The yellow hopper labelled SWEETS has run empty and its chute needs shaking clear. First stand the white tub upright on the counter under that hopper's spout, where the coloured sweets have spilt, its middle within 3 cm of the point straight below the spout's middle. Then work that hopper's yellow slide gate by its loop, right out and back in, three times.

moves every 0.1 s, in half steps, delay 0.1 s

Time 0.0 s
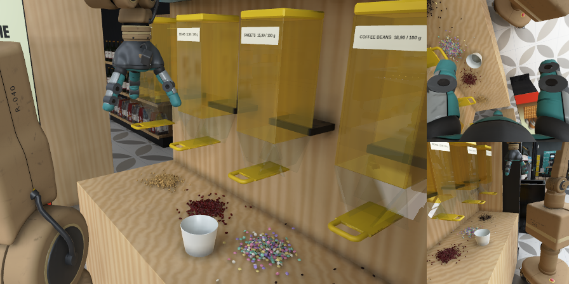C517 R457530437500600500401500515133t500420620i570540620m430540620e438469330

hold
R501506504501502499500t500504500i497498500m503498500
R504516510503504497500t500507500i494496500m506496500
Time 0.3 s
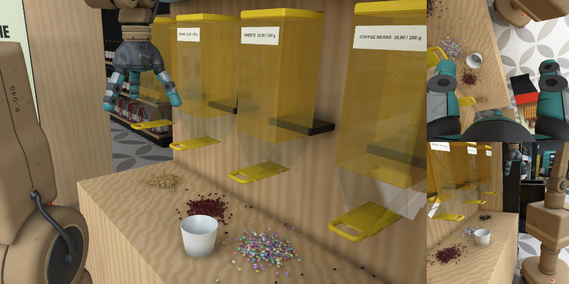C517 R457530437500600500401500515133t500420620i569540620m431540620e438468330

R507536521507510493500t500510500i492495500m508495500
R512558534511516488500t500510499i491495499m509495499
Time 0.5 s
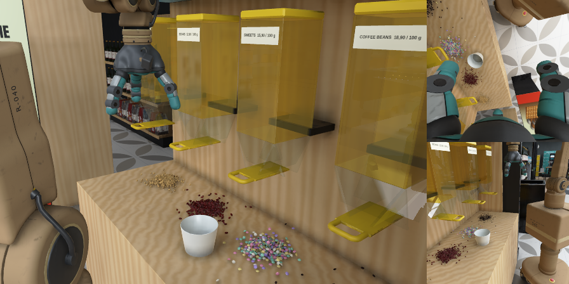C517 R457533439502600502401502517129t500425620i565537620m435537620e438468331

R515574545514520483500t500511499i491495499m509495499
R516584552515522481500t500511499i491495499m509495499
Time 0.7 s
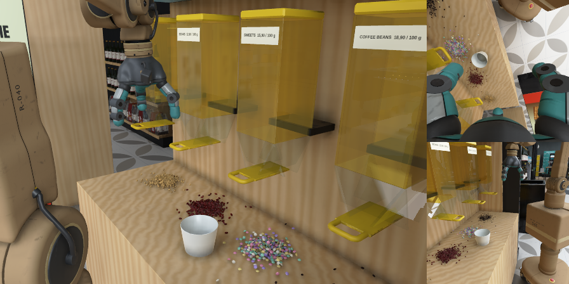C517 R459540443507600506403506524116t500432620i559534620m441534620e439468333

R516590555517524480500t500511500i491495500m509495500
R516592555518526478500t500511500i490494500m510494500
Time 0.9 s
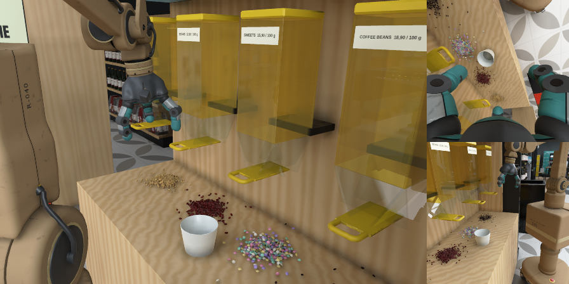C517 R461550449515598511406511533103t500438619i554531619m446531619e440468338

R516590555519526480500t500511500i490494500m510494500
R516590555518524481500t500512500i490494500m510494500
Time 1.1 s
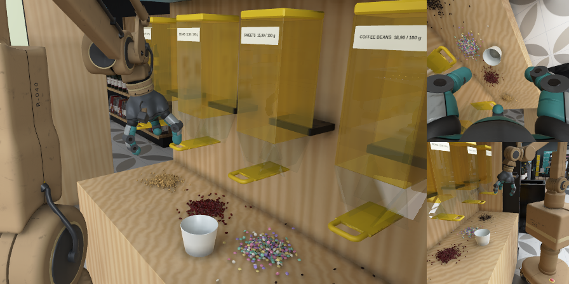C517 R462560455524596516411515543091t500445619i549528620m451528620e440468346

R516590555517524480500t500512500i490494500m510494500
R518590556517524480500t500512500i490494500m510494500
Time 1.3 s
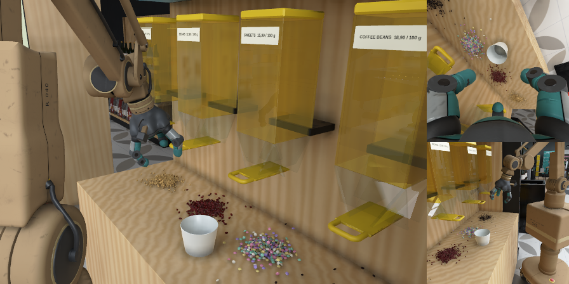C517 R464570461533592520417518552078t500452619i543525620m457525620e441470355

R516590555518524481500t500511500i490494500m510494500
R518590553518526481500t500511500i489494500m511494500
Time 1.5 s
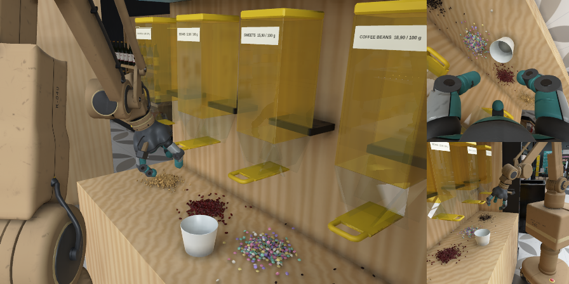C517 R466581468541588522423520561064t500459619i538522620m462522620e441473367

R516590555517526480500t500512500i489494500m511494500
R515592556517524480500t500511500i489494500m511494500
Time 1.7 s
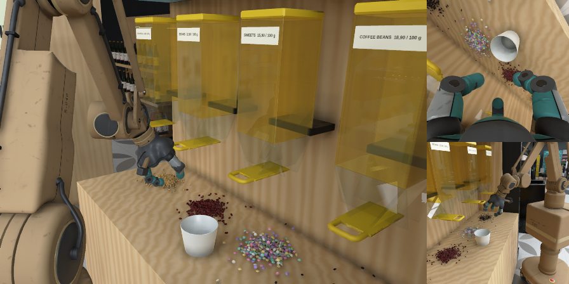C517 R468591474550583524431521570051t500466620i532518620m468518620e440478380

R516592555515524481500t500503499i496497498m504497498
R516590555515524481500t500510495i486492492m514492492
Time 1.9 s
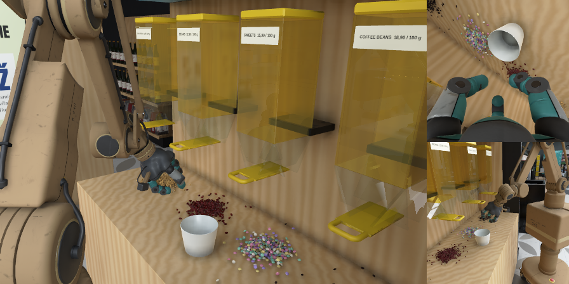C517 R470601480558578524440521577038t500472620i526515620m474515620e439486393

R516586552515524481500t500503500i497499500m503499500
R515578548515522484500i499499502m501499502
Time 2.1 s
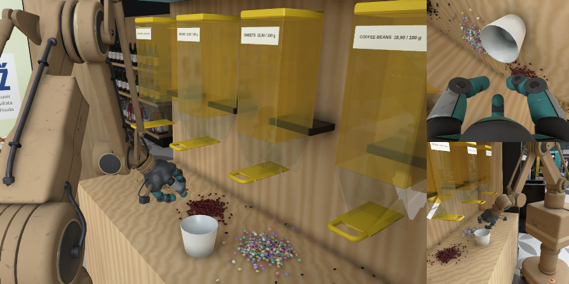C517 R472611486566572523449520583028t500476617i521512617m479512617e438496405

R512558537511516488500t500497502i502501502m498501502
R507538521507510493500t500508495i490494493m510494493
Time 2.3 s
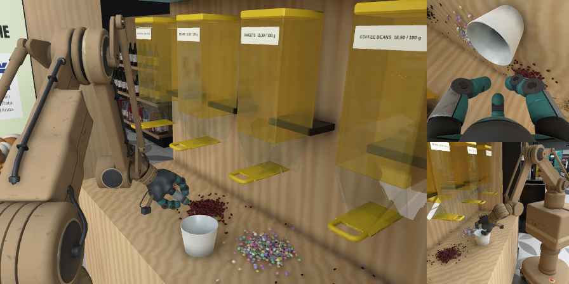C517 R473619491571567521457518588029t500476619i522513619m478513619e437507413

R503518511504504496500t500500501i499500500m501500500
R500506503t500503499i495497498m505497498
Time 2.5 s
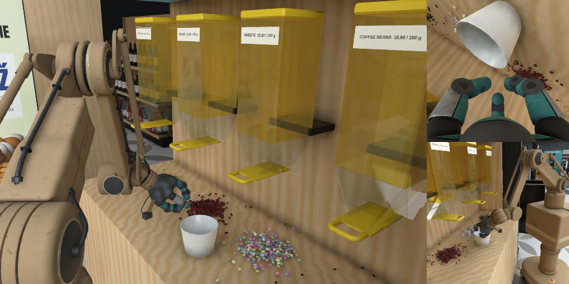C517 R474623493574564521460517590021t500479617i518510616m482510616e437513417

R500500500t500506497i492495495m508495495
Rt500497501i503502502m497502502
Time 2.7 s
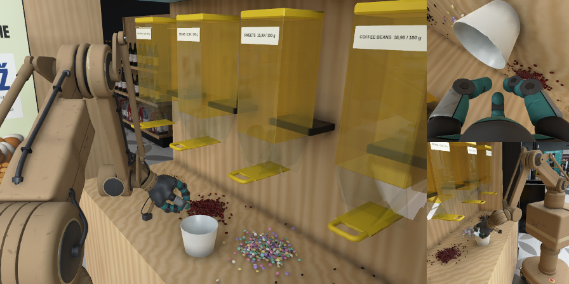C517 R474623493574564521460517590020t500479618i517510617m483510617e437514418

hold
hold
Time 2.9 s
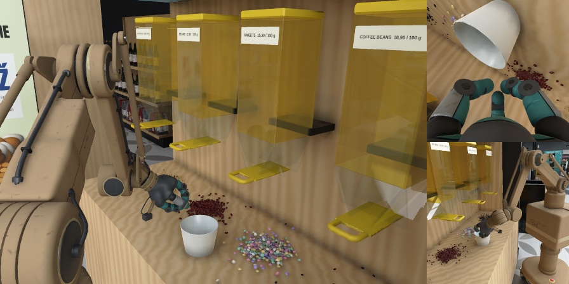C517 R474623493574564521460517590017t500479617i516509616m484509616e437514418

R503508500
R507520501
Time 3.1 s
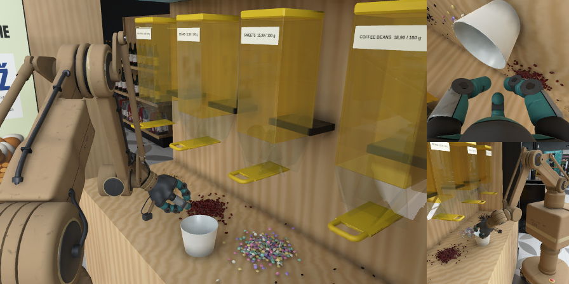C517 R474623493574564521460517590026t500476619i520511618m480511618e437514418

R514536503
R520550502
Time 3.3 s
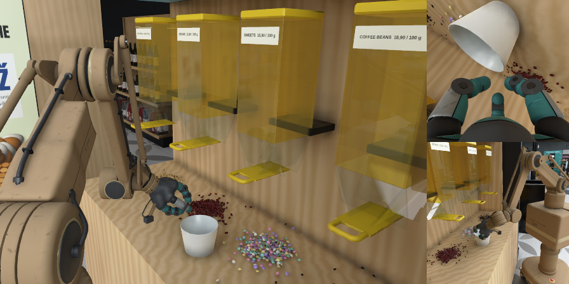C517 R475626494574564521460517590027t500475619i521512619m479512619e437516419

R518550501
R514542503t500501501i500500501m500500501
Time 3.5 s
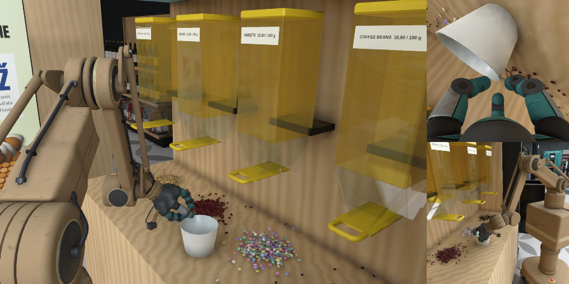C517 R477632494574564521460517590028t500475619i521512619m479512619e438520421

R510532501t500504501i497498501m503498501
R506524500t500505500i496498502m504498502
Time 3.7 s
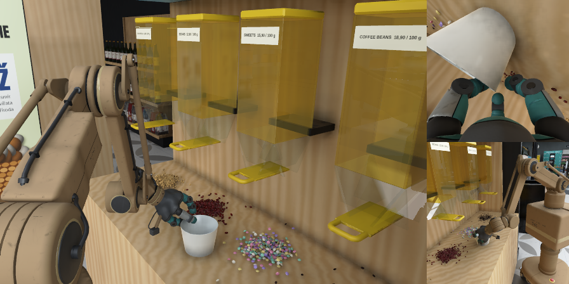C517 R479636494574564521460517590028t500476620i521512619m479512619e439524423

R503512500t500506500i494497503m506497503
Rt500506500i493496501m507496501
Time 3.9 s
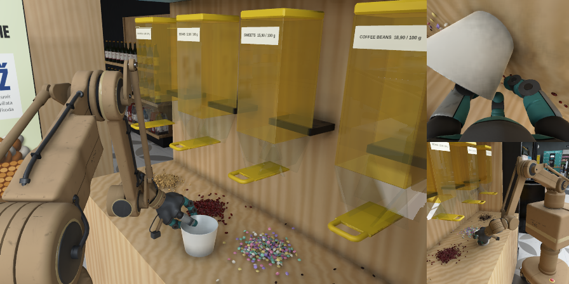C517 R479639494574564521460517590023t500479620i519511621m481511621e439527424

Rt500506500
Rt500506499i494497497m506497497
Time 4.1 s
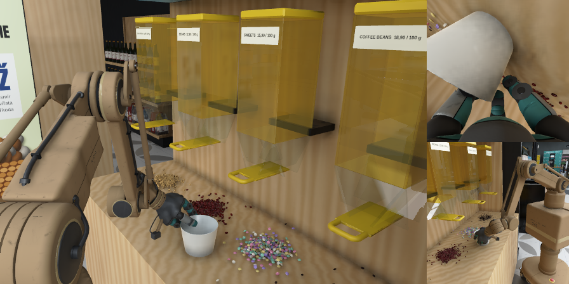C517 R479639494574564521460517590017t500482620i516510623m484510623e440527424

Rt500506499i496498498
Rt500505499
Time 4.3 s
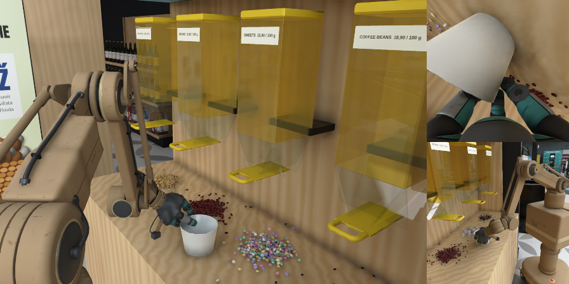C517 R479639494574564521460517590009t500486620i513508622m487507622e440527424

R500498500t500500499m498501502
R500488500t500499499
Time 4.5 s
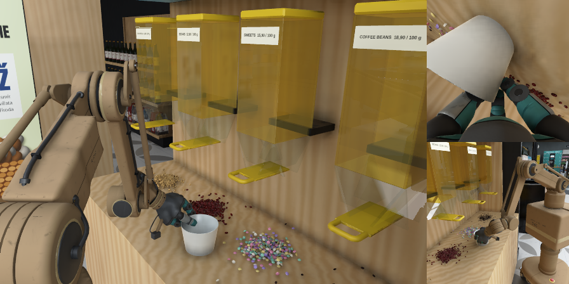C517 R479639494574564521460517590008t500487620i513508622m487507621e440527424

R504476499
R520462497t500501499i501501500
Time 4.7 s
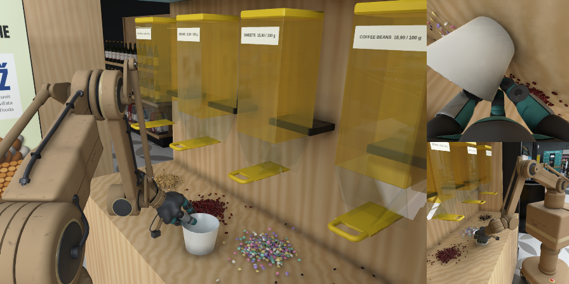C517 R479637495574564521460517590010t500485620i513507622m485508622e440526424

R542454496t500505497i497498498m505497497
R569464495t500508495i493496495m509495494
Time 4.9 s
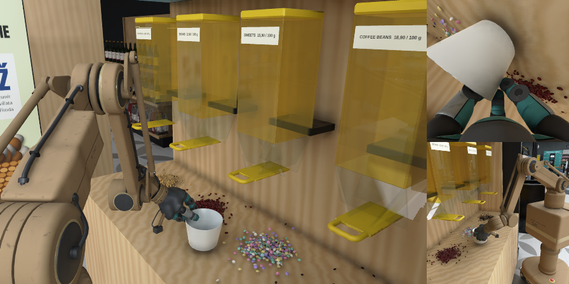C517 R482633494574564521460517590010t500485620i513507621m485509622e441523422

R588480493t500509494i490494493m511493492
R599490493
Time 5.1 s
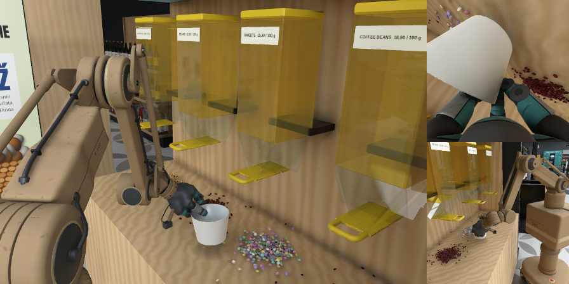C517 R491629494574564521460517590006t500487619i512507621m488507621e445520421

R599496493t500508496m507496495
R599500493i492495495
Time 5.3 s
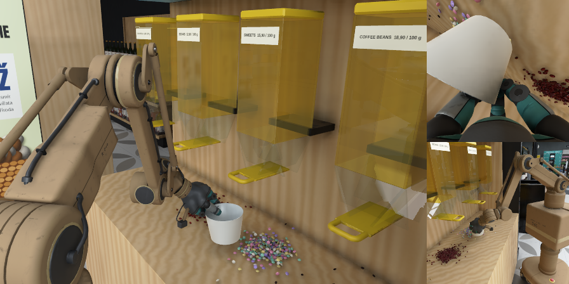C517 R502629493574564521460517590004t500488618i511506620m489506620e451519420

R597500491i493496495
R589500491
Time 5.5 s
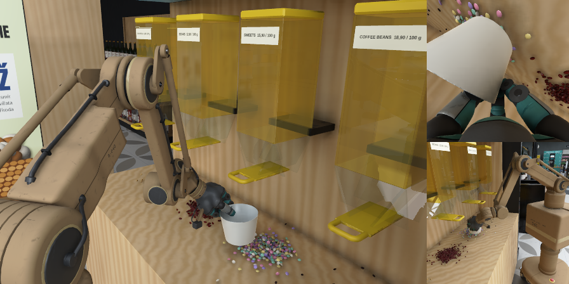C517 R513629493574564521460517590004t500488619i511506621m489506620e457520419

R578504492
R558510495
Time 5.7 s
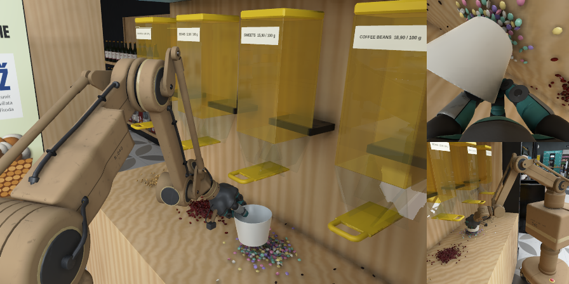C517 R522629492574564521460517590004t500488619i511506620m489506620e462520418

R537516497
R518518498
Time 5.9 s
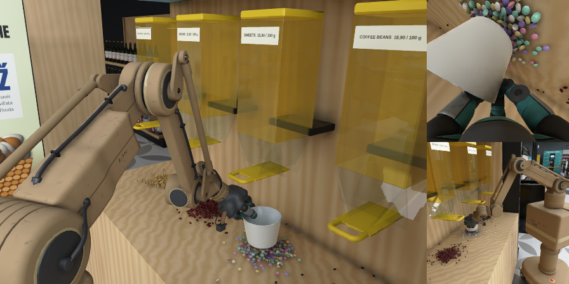C517 R528631492574564521460517590004t500488619i511506620m489506620e466522418

R507518498
hold
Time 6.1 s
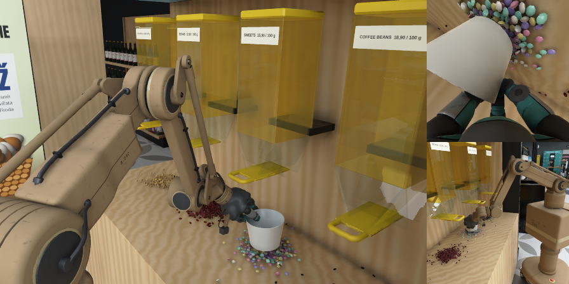C517 R530633491574564521460517590004t500488619i511506620m489506620e468524418

R500502500500502500500
hold
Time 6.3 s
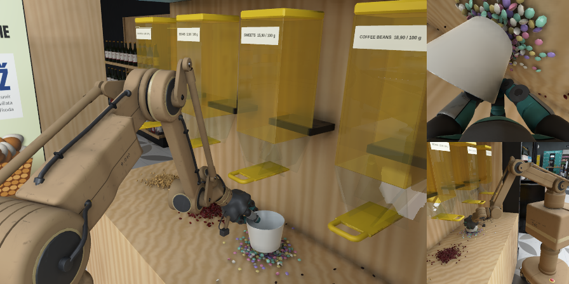C517 R530634491574564521460517590004t500488619i511506620m489506620e468525418

Rt500508494i492495495m506496496
hold
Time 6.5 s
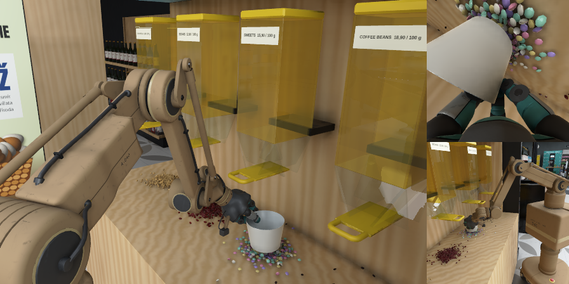C517 R530634492574564520461517590004t500488619i511506620m489506620e468525418

hold
hold
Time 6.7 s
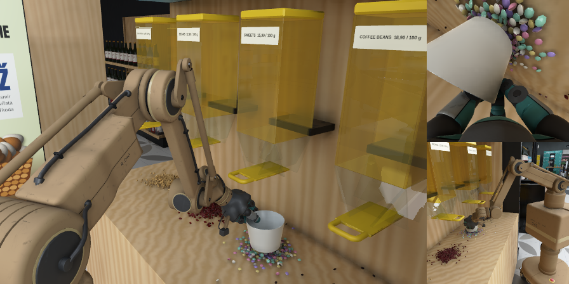C517 R530634491574564520461517590004t500488619i511506621m489506620e468525418

hold
hold
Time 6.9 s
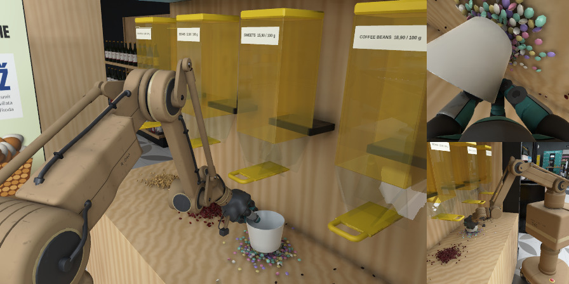C517 R530634492574564520461517590004t500488619i510506620m489506620e468525418

Ri493495494m505496496
Ri494495494m505496496
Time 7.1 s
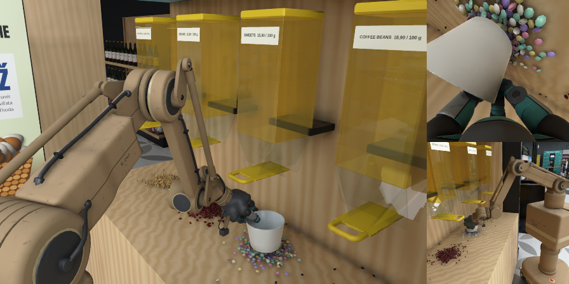C517 R530634491574564520461517590004t500488619i510506620m489506620e468525418

Rt500509494i494495495m505496496
Ri494495495m505496496
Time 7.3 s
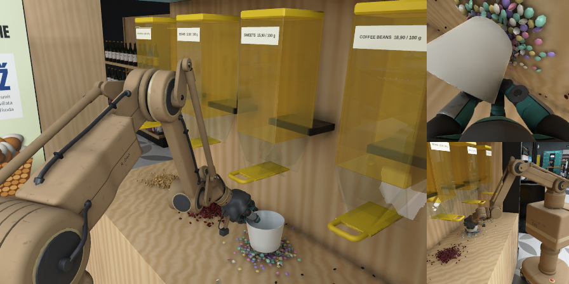C517 R530634491574564520461517590004t500488619i511506620m489506620e468525418

Ri493495495m505496496
Ri493494495m505496496
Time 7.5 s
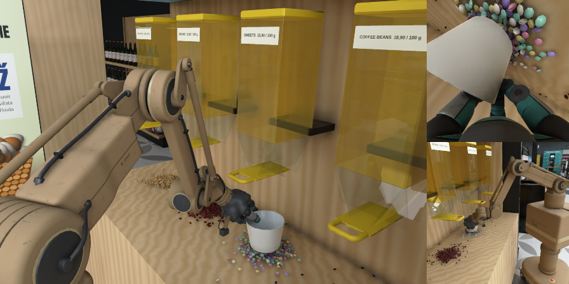C517 R530634491574564520461517590004t500488619i511506620m489506620e468525418

Ri493494495m505496497
Ri493494495m505496497
